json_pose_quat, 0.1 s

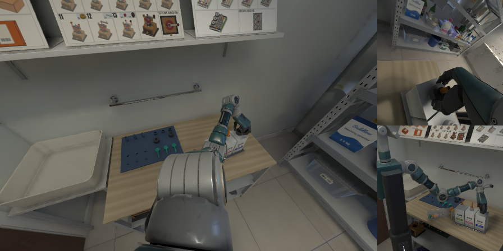R -212 -659 185, 0 1 -100, -92 38 0, 39, tips 15 20 124, 24 73 126, 6 74 126, -10 43 56, -22 41 51. Base. Head -84 45. Camera 56 -88 780, 7 -70 -71, -99 -10 0
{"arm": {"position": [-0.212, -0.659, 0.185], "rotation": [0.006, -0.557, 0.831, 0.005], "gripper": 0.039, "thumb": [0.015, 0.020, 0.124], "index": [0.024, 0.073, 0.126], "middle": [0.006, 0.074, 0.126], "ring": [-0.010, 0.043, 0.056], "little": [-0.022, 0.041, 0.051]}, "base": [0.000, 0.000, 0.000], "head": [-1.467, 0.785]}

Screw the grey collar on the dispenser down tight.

{"arm": {"position": [-0.213, -0.660, 0.186], "rotation": [0.006, -0.605, 0.796, 0.006], "gripper": 0.041, "thumb": [0.015, 0.018, 0.124], "index": [0.025, 0.073, 0.126], "ring": [-0.010, 0.041, 0.056], "little": [-0.021, 0.041, 0.051]}}
